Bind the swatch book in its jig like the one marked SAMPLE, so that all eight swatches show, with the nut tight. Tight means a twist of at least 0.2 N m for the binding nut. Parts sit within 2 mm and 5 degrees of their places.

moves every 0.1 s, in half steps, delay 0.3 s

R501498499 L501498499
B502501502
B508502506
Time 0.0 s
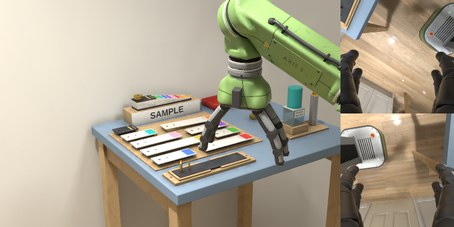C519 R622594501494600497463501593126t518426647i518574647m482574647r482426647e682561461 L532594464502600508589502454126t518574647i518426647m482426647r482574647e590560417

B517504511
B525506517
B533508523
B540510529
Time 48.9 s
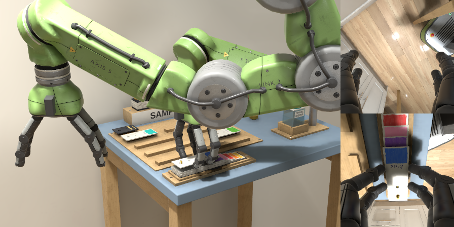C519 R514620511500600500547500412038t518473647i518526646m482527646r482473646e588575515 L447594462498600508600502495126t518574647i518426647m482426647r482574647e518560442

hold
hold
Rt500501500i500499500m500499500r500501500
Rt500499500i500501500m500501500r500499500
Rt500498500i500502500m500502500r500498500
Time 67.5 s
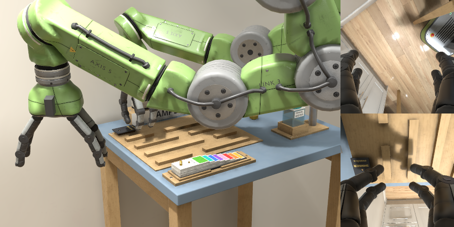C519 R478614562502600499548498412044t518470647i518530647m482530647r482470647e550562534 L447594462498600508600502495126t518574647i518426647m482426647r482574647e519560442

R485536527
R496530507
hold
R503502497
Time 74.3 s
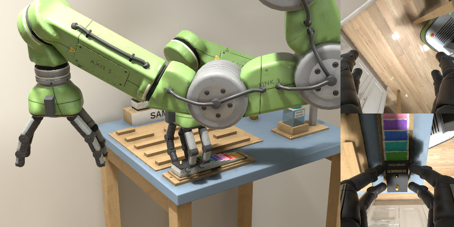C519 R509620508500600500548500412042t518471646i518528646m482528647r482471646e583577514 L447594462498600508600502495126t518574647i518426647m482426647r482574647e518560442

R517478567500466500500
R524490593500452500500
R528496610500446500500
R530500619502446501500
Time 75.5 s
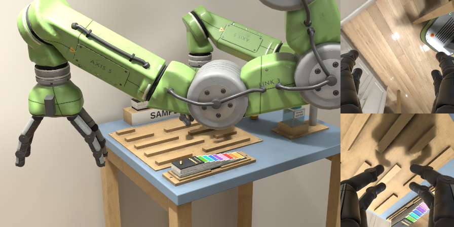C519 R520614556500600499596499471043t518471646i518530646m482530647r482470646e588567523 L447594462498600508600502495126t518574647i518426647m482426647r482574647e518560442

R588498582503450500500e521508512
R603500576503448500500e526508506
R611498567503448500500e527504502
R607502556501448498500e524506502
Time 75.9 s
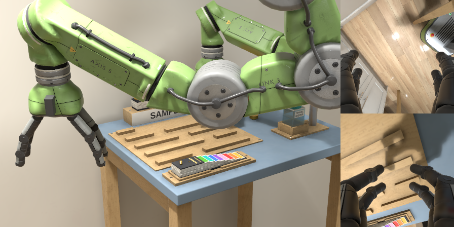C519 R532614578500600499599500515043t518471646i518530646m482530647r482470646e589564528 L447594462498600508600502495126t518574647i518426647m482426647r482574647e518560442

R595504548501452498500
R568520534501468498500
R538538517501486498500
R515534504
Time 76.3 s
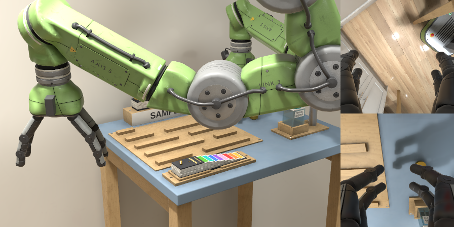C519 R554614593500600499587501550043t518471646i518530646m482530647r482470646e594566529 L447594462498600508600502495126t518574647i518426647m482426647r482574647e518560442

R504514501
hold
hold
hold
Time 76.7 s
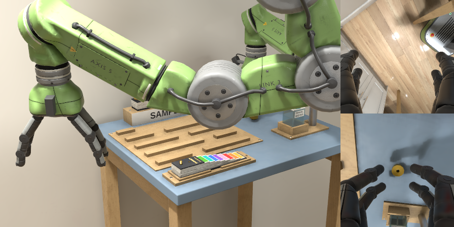C519 R564620598500600499578500562043t518471646i518530646m482530647r482470646e596568529 L447594462498600508600502495126t518574647i518426647m482426647r482574647e518560442

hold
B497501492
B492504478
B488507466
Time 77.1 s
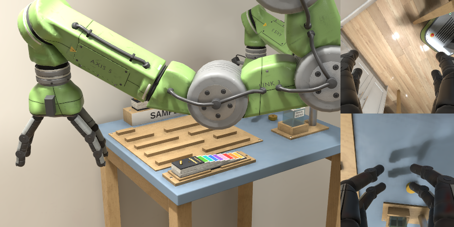C519 R564620598500600500578500562043t518471646i518530646m482530647r482470646e596568528 L447594462498600508600502495126t518574647i518426647m482426647r482574647e518560442

B488507467
B493504480
hold
hold
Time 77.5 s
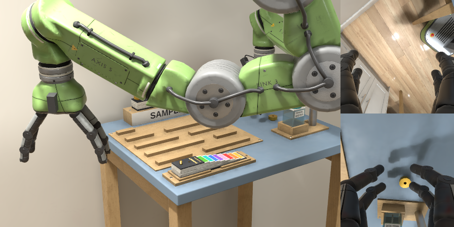C519 R570620597501600500581500559043t518471646i518530646m482530647r482470646e601568525 L448594466499600508600502491126t518574647i518426647m482426647r482574647e519560443

hold
hold
hold
hold
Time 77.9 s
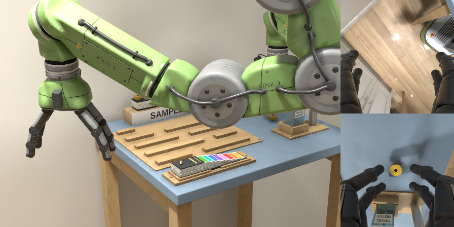C519 R579620594500600500584500555043t518471646i518530646m482530647r482470646e604568523 L450593469499600509599502486126t518574647i518426647m482426647r482574647e519560444

hold
hold
hold
R500502500t500501500i500499500m500498500r500501500
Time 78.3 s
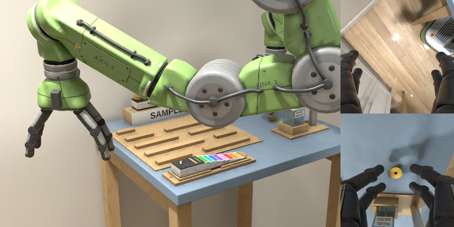C519 R578620595500600500584500555043t518471646i518530646m482530647r482470646e604568523 L450594470499600508599502486126t518574647i518426647m482426647r482574647e519560444

R500504500t500507500i500493500m500493500r500507500
R501506498t500512500i500488500m500488500r500512500
R501506498t500508500i500492500m500492500r500508500
R501506498t500507498i500490497m500489497r500510497
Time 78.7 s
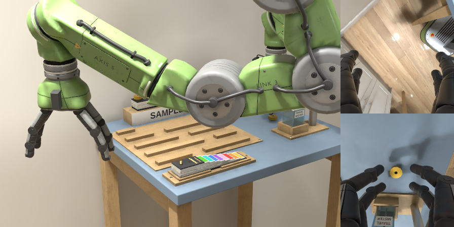C519 R578620595500600500584500555043t518471646i518530646m482530647r482470646e604568523 L450594470499600508599502486126t518574647i518426647m482426647r482574647e518560444

R500506500t500501500i500499500m500498500r500501500
R498508499t500503499i500496499m500496499r500504499
R498510499t500511497i500485495m500485495r500515495
R501516498t500499501i500501501m500500501r500499501
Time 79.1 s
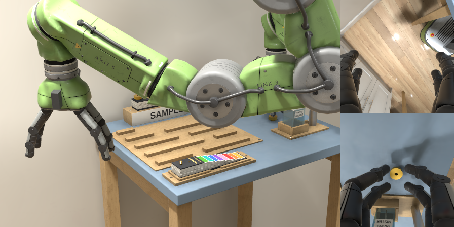C519 R578622594500600500584500555022t518481646i518519646m482519646r482481646e604569523 L450594470499600508599502486126t518574647i518426647m482426647r482574647e519560444

R503520500t500506498i500492497m500491497r500509497
R501514498t500495502i500507503m500508503r500493503
hold
Rt500495502i500506503
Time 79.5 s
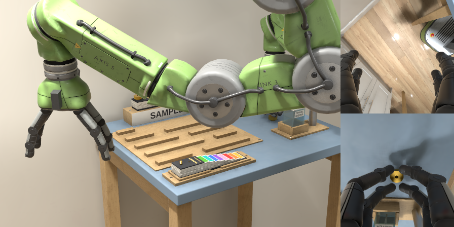C519 R577624595500600500584500555006t518488644i518510643m482509643r482490643e604570523 L450594470499600508599502486126t518574647i518426647m482426647r482574647e519560444

hold
Rt500502501i500499501m500498501r500501501
Rt500505500i500495500m500496500r500504500
Rt500505500m500495500
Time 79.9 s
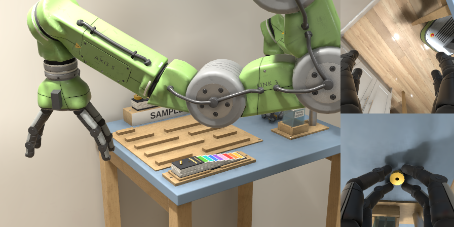C519 R577626595500600500584500555016t518484646i518516646m482516646r482484646e604570523 L450594470499600508599502486126t518574647i518426647m482426647r482574647e519560444

Rt500506500i500494500m500494500r500505500
Rt500505500i500495500m500495500r500504500
Rt500505500i500495500m500495500r500504500
Rt500505500i500495500m500494500r500505500
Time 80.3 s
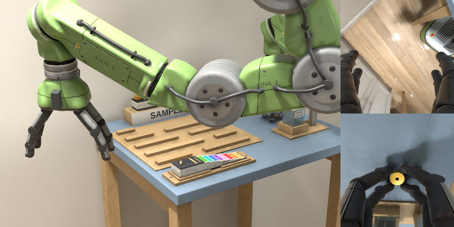C519 R577626595500600500584500555010t518487647i518513647m482513647r482486646e604570523 L450594470499600508599502486126t518574647i518426647m482426647r482574647e519560444

Ri500495500r500505500
Rr500505500
Rt500504498i500494497m500494497r500505498
Rt500506498i500493497m500493497r500505498
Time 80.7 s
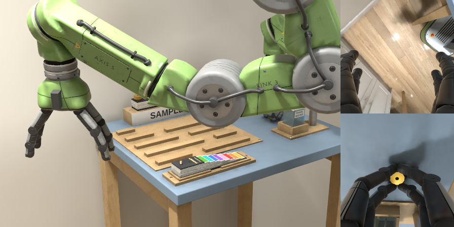C519 R577626595500600500584500555000t518494647i518508647m482507647r482492647e604570523 L450594470499600508599502486126t518574647i518426647m482426647r482574647e519560444

hold
Ri500493497m500493497r500506497
Rm500494498r500505498
R503496500t500504498i500494498
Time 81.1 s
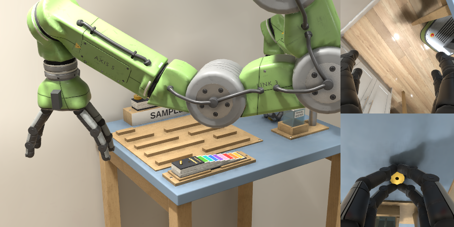C519 R577626595500600500584500555000t519494647i518507647m482506647r482493647e604570523 L450594470499600508599502486126t518574647i518426647m482426647r482574647e519560444

R503476500m500495498r500504498
R498454499
R481442492500494500500
R460442484500486500500m500494498r500505498
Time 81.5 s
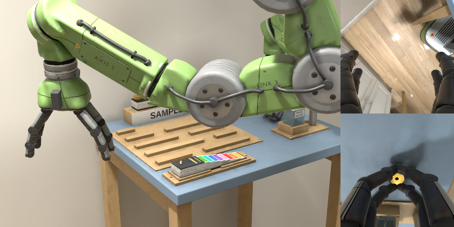C519 R577626595500600500584500555000t519497646i518504646m482506647r482493647e604570523 L450594470499600508599502486126t518574647i518426647m482426647r482574647e519560444

R426462473500474500500
R401486463498466499500i500497498
R399498449498464499500
R408500436499464502500i500497499
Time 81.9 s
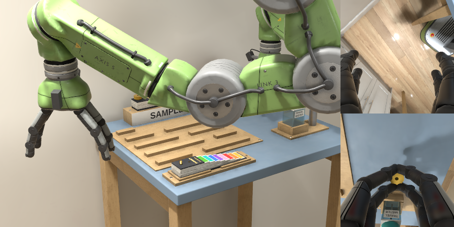C519 R571614593500600501580500560000t519497646i518503646m482505647r482492647e603566523 L450594470499600508599502486126t518574647i518426647m482426647r482574647e519560444

R426498421500458503500i500497499
R440498412499452502500
R447498402499450502500e505512472 Le499498502
R445500393498452503500
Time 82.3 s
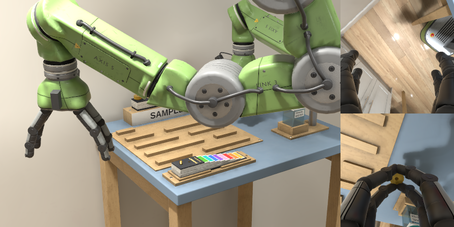C519 R551614582501600500561499579000t519497646i518503646m482505647r482492647e599565523 L449594470499600508599502486126t518574647i518426647m482426647r482574647e519560444

R446502389499452502500
R446500389497452500500
R446500389497452500500
R446500389497450500500
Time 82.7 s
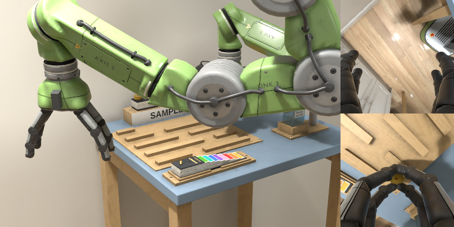C519 R538614561500600501529499596000t519497646i518503646m482505647r482492647e599566517 L450594470499600508599502486126t518574647i518426647m482426647r482574647e519560444

R444498388499450502500
R446498389497452500500
R447498395497454500500
R451500402496456502500
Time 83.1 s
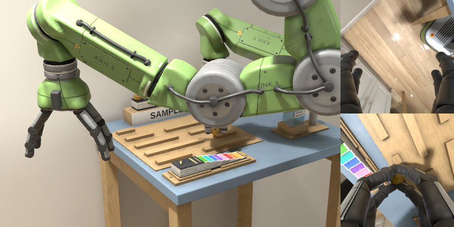C519 R527614537501600501494499600000t519497646i518503646m482505647r482492647e598566513 L450594470499600508599502486126t518574647i518426647m482426647r482574647e519560444

R461500419498464503500
R472498442499474502500
R486498468
hold
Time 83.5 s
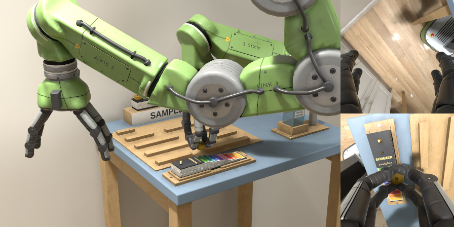C519 R515614516501600501462500592000t519497646i518503646m482505647r482492647e591565511 L450594470499600508599502486126t518574647i518426647m482426647r482574647e519560444

hold
R502498501499500502500
R498498499
R486500492
